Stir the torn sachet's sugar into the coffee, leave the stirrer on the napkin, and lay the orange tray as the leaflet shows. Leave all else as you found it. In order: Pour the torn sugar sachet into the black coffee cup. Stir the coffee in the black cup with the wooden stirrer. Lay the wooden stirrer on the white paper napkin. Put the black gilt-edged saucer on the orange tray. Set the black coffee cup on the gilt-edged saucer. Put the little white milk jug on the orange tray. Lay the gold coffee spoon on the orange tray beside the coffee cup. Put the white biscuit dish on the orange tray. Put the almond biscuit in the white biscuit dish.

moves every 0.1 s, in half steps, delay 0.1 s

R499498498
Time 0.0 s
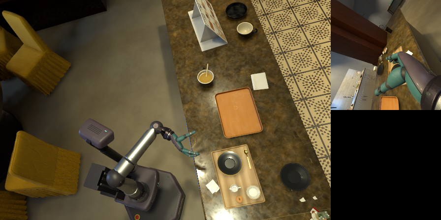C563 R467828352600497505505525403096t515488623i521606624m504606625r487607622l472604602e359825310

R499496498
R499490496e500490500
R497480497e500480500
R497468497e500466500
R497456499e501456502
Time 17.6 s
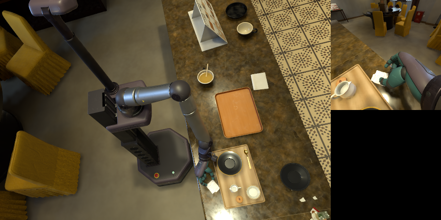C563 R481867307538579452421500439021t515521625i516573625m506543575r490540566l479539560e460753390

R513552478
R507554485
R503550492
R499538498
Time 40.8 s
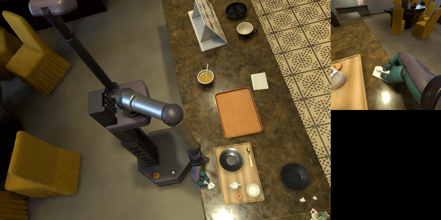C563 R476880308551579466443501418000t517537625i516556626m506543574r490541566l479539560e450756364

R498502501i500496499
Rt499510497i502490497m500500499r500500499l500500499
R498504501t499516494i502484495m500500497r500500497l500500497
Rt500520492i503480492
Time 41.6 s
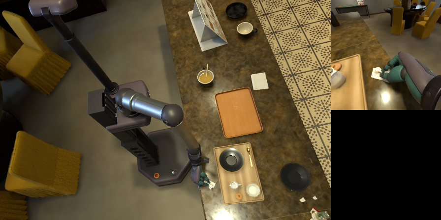C563 R476880307551579466443501418000t519537626i521552626m506544570r490540562l479539556e450756364

Rm500500497r500500497l500500498
R498502501m500500497l500500498
Rm500500497r500501497l500501498
R496500501t500520493i503483493m500500497l500501498
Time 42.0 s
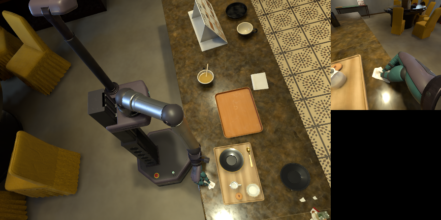C563 R477880307551579466443501418000t517538626i516553626m506544566r491540559l479540553e450755364

R496488501t500519494i503484494m500501498
R496472501t500518494i503485494r499501499l500501499
R498458501498500501500t499515495i501486495m500501499
R498454501t498511497i500490497m500501500r499501500
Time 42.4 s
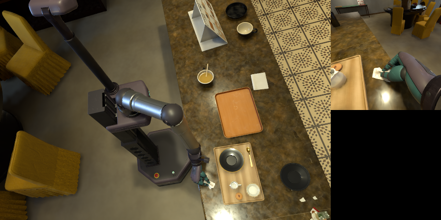C563 R476877307551579466443501418000t518539626i519554626m506545563r490542557l478541551e449752365

R497468503t498510497i499491497m500500502r500500501l500500502
R498482501m500499504r500500502l501499502
Rr500500503l501499503
Rm500499503
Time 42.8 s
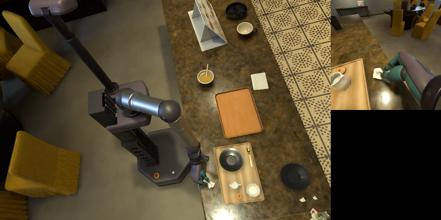C563 R476872308550579465443500418000t516538626i516553626m506544566r490542558l479541553e448749366

hold
R497496503
R499478509500498500500
R501456521501492502500
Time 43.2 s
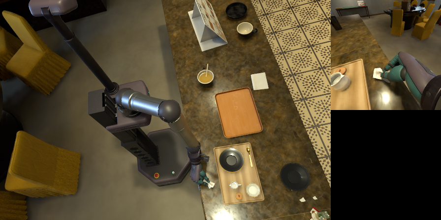C563 R476872307550579465443500418000t516538626i516553626m506543568r490542560l479541554e448748366

R508438544501482502500
R513430570503472501500
R518434594503464501500
R521440607503458501500
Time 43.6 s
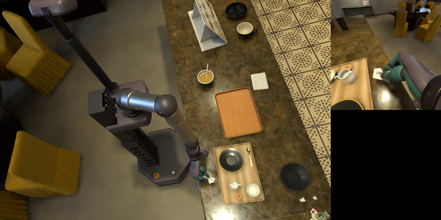C563 R478862316553580472453501412000t516538626i516553626m506543568r490542560l479541554e444736372

R522450616503454503500
R523456617503454503500i501491497
R524462621505454502500t500513496i502490497m500500499
R522466622503454503500t499514496i502489497m500501498r500500499l500500499
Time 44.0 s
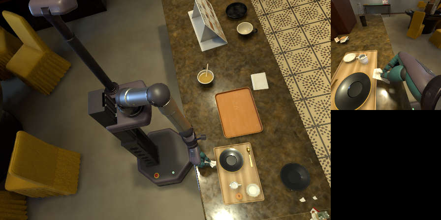C563 R482854334557581486474501403000t516537626i516553626m506543568r490542560l479541554e440729378

R521470624503452503500t499515495i502489496r500500498l500500498
R520474627503452503500t499514496m500501498
R521478629503454503500t499512496i501489496
R521480631503454503500t499513496i502488496e483478530
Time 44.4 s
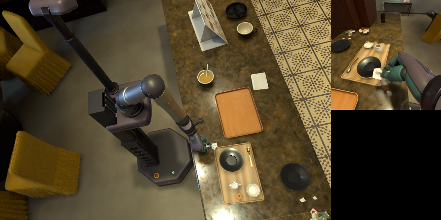C563 R486849356557582503502503400000t517538626i516554626m506545566r490542558l478541553e436722385

R520482632501454504500t499512496i502489496
R520484632501452504500t499513496i502488496
R517488630501452504500t499514496i502487496r500501499l500501500
R517490630501454504500t499514495m500500499l500501499
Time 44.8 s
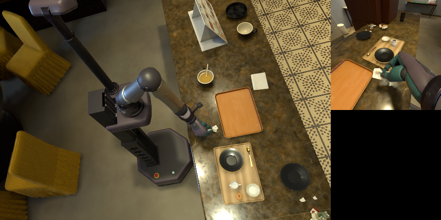C563 R490846382550584521532504405000t517538626i516554626m506545565r490542558l478541553e433717392

R514492629501454502500i502486495r500501499
R511494626501454502500m500500498r500501499
R508498623501454504500l500500499
R506500619501454504500r500500499
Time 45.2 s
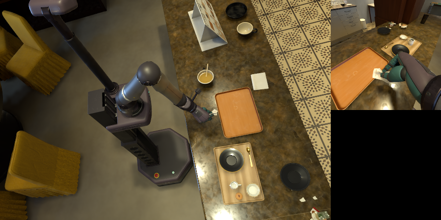C563 R492845402543585532554505416000t516538626i516553626m506545564r490543557l478542552e433717397

R507502615501454504500
R504504612499452503500
R502506606499452503500
R498506601499452503500
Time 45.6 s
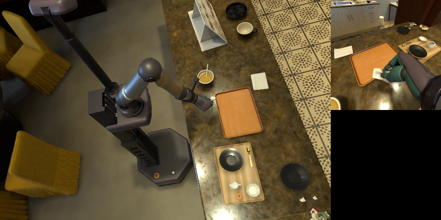C563 R493845423530585542575507434000t516538626i516553626m506545563r490543556l478542551e435717401

R496508598499454503500
R497510595499454503500
R494512592499454503500
R495514589499454503500t499514496i502488496
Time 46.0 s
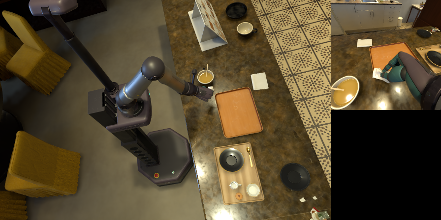C563 R492847443514587548591507460000t516538626i516553626m506545563r490543556l478542551e439720404

R492516586499454503500t499515496i502487496
R491518585498454501500t499514496i502488496
R489522579498456501500t499515495i502488496
R488526571498460501500t499514495i502489496m500500501l501500501
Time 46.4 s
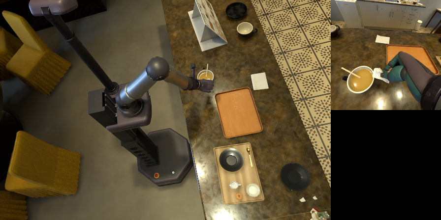C563 R490850457501587549598508483000t516538626i516553626m506545563r490543556l478542551e442723405

R491530555498468501500t499513496i502490497r500500501
R493530539500476500500t499512496m500500502
R495522521500486500500t499511497i501493498m500499503r500499502l500499502
Rr500499502
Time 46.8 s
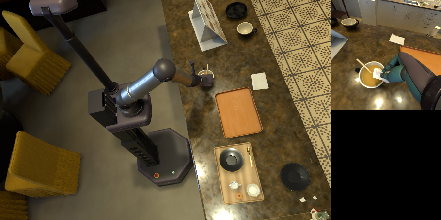C563 R489855468490588547600509504000t517537626i517552626m506545564r490543557l478541552e448729406

Rm500500502r500499502l501499502
Rm500500502
Rt499511497r500500501
Rl500500501
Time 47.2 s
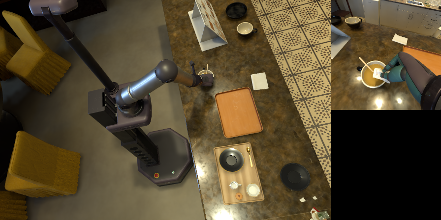C563 R488857469489588546599509507000t517537626i516553626m506544567r490542559l479540554e449731406

hold
R499498496
R498498494
hold
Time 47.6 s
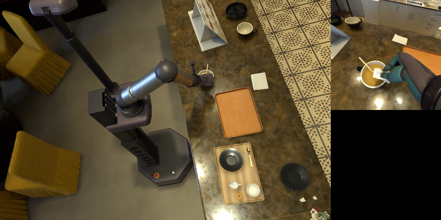C563 R488857469489588546599509507000t517537626i516553626m506544568r490542560l479540555e449731406

hold
hold
R496496501489500498500
R495494504476500494500
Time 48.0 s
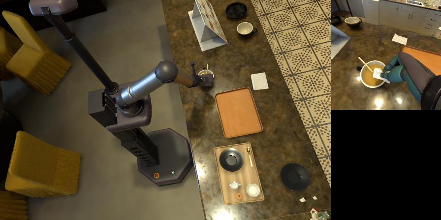C563 R488857468489588546599509507000t517537626i516553626m506544568r490542560l479540555e449730407

R495488510465498492500e446454634
R494488513458500490500e428458655
R496486512458500490500t499512496i502491497e413468665
R494486513458500490500t499513496i502490497m500500499r500500499l500500499e400484670
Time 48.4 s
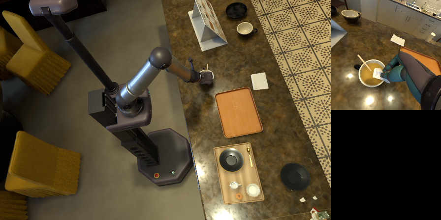C563 R488856469492595531600506506000t517537626i516553626m506544568r490542560l479540555e442725424

R495488510460500491500t499514496i502488496m500500498l500501498e389500670
R494490513460500491500t499514496m500500497r500501498e377520672
R495492510462500491500t499515495i501487495r499501498l500501498e362546678
R496492512464500490500m500501498r499501498
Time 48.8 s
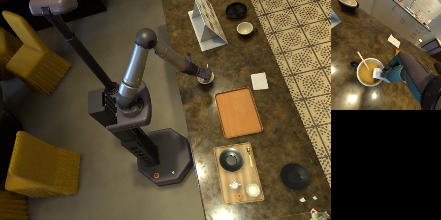C563 R487855470497600507600503505000t517538626i517553626m506544566r490542559l478541553e425723451

R497490514462500491500m500501498r500500498
R496490518457500488500l500500499e306666671
R495488526450498487500e307706645
R493490528445498484500r500501499e327720603
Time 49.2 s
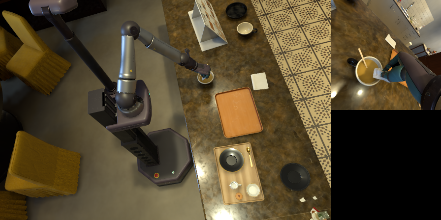C563 R487854472502599485600499505000t516538626i516554626m506545563r490543556l478541551e397740481

R493492526445500484500e361712563
R493496522447500484500
R494500519452500486500t500513496i502487496
R495504515460500490500t500510497i502489497r500499501
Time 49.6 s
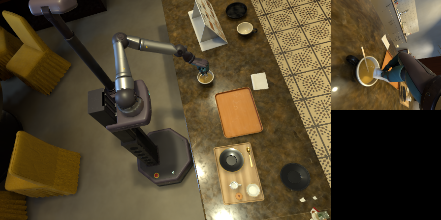C563 R486852476511587452599491507000t516539626i516555626m506545563r490543556l478541551e369781495

R497504510467500493500i502490497m500499502r500499502l501500502
R497504508473500495500m500499503r500499503l501499503
R497504508474500495500m500499503r500499503
R497504508474500495500m500500502
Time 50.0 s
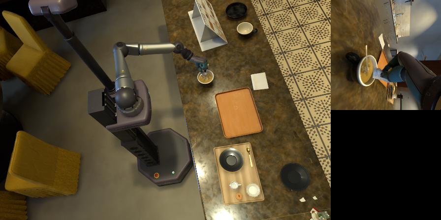C563 R486853477515576437599488509000t516538626i517554626m506544565r490542558l478541553e366791494

R497504508476500494500m500500502
R497504508476500494500l500500501
R497506508476500494500r500500501
R497506508474500495500
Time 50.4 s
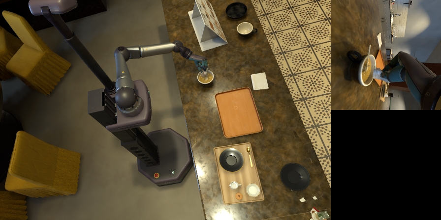C563 R486853479517566427598486511000t516538626i517554626m506544568r490542560l478540554e365801493

R497504508477500496500
R498504505480500497500
R497502503486500497500
R498502501490500497500
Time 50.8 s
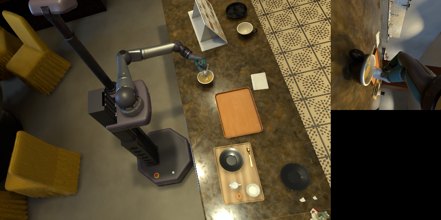C563 R485854480519554418598485513000t516538626i517554626m506544568r490542561l478540555e365808492

hold
hold
hold
hold
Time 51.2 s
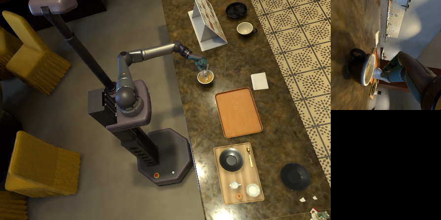C563 R485854481520550416598484514000t516538626i517554626m506544568r490542561l478540555e366810491

hold
hold
hold
hold
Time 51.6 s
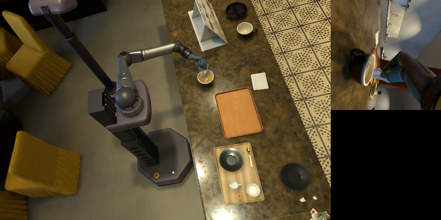C563 R485854481520551416598484514000t516538626i517554626m506544568r490542561l478540555e366810491

hold
hold
hold
R499492498
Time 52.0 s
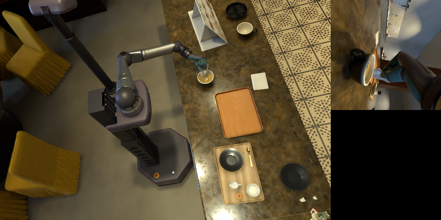C563 R485854481520551416598484514000t516538626i517554626m506544568r490542561l478540555e366810491

hold
R499496498
R499502496
R499500496
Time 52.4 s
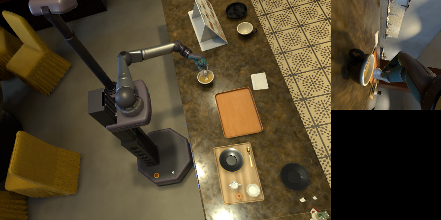C563 R485853481520551416598484514000t516538626i517554626m506544568r490542561l478540555e366809491

R499496496
R499498498
R497502499e501512497
R499504498e501510497
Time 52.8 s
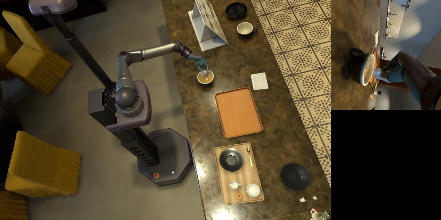C563 R485853481520551416598484514000t516538626i517554626m506544568r490542561l478540555e366810491

Re499508498
hold
hold
hold
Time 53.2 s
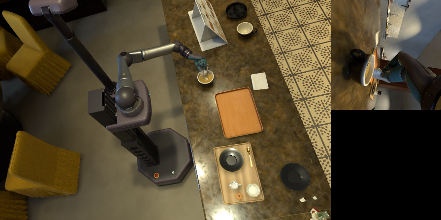C563 R485854481520551416598484514000t516538626i517554626m506544568r490542561l478540555e366811491

hold
hold
hold
hold
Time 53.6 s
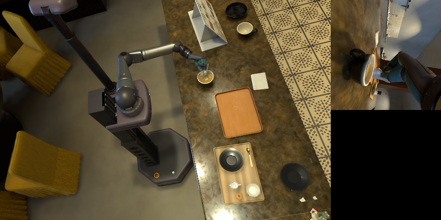C563 R485854481520551416598484514000t516538626i517554626m506544568r490542561l478540555e366811491

hold
hold
hold
hold
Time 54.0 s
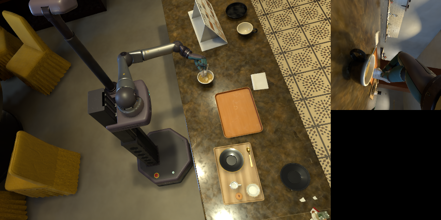C563 R485854481520551416598484514000t516538626i517554626m506544568r490542561l478540555e366811491

hold
hold
hold
hold
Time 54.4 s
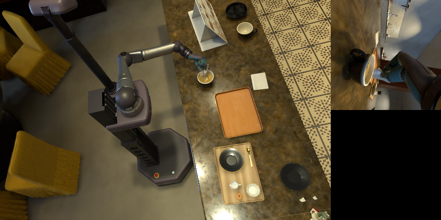C563 R485854481520551416598484514000t516538626i517554626m506544568r490542561l478540555e366811491

hold
hold
hold
hold
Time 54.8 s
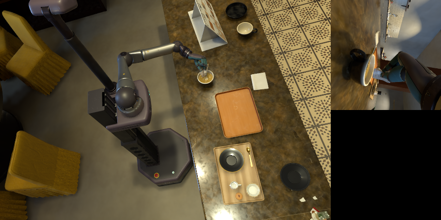C563 R485854481520551416598484514000t516538626i517554626m506544568r490542561l478540555e366811491

hold
hold
hold
hold
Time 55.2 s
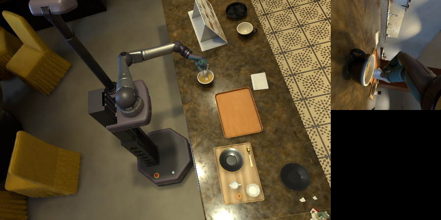C563 R485854481520551416598484514000t516538626i517554626m506544568r490542561l478540555e366811491

hold
hold
hold
hold
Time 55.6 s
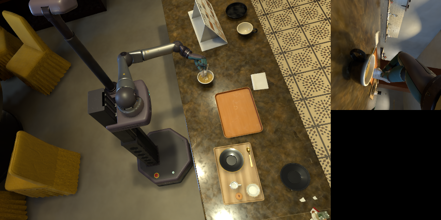C563 R485854481520551416598484514000t516538626i517554626m506544568r490542561l478540555e366811491

hold
hold
hold
hold
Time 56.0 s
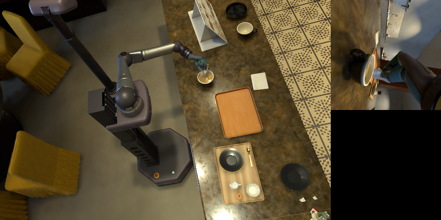C563 R485854481520551416598484514000t516538626i517554626m506544568r490542561l478540555e366811491

hold
hold
hold
hold
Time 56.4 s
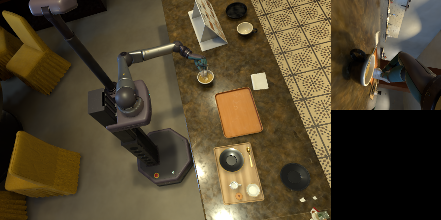C563 R485854481520551416598484514000t516538626i517554626m506544568r490542561l478540555e366811491

hold
hold
hold
hold
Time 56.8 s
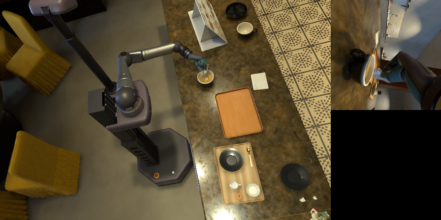C563 R485854481520551416598484514000t516538626i517554626m506544568r490542561l478540555e366811491

hold
hold
hold
hold
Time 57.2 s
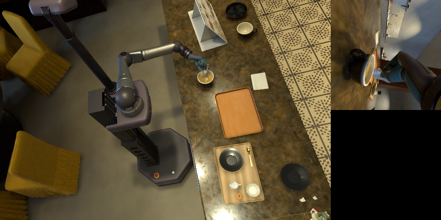C563 R485854481520551416598484514000t516538626i517554626m506544568r490542561l478540555e366811491

hold
hold
hold
hold
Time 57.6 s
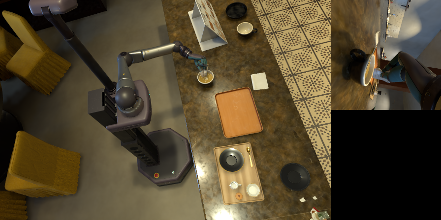C563 R485854481520551416598484514000t516538626i517554626m506544568r490542561l478540555e366811491

hold
hold
hold
hold
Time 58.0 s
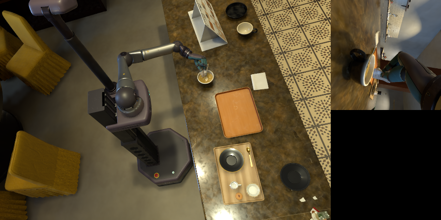C563 R485854481520551416598484514000t516538626i517554626m506544568r490542561l478540555e366811491

hold
hold
R498496494510500503500
R500494489518500504500
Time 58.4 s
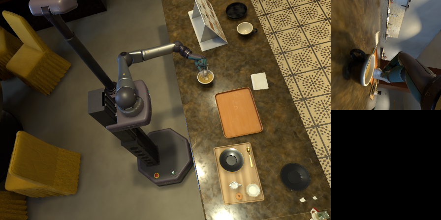C563 R485854481520551416598484514000t516538626i517554626m506544568r490542561l478540555e366810491

R500488483534500506500
R502484478546500508500
R503480473554500512500
R505478473556500513500
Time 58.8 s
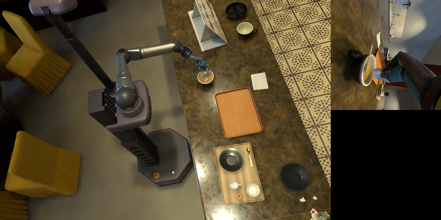C563 R486853479517568428598486511000t516538626i517554626m506544568r490542561l478540555e365796494

R505480473554500512500
R504480477549500511500e536370499
R500478483535500508500e529394493
R495474491526500505500t499511497e522418490
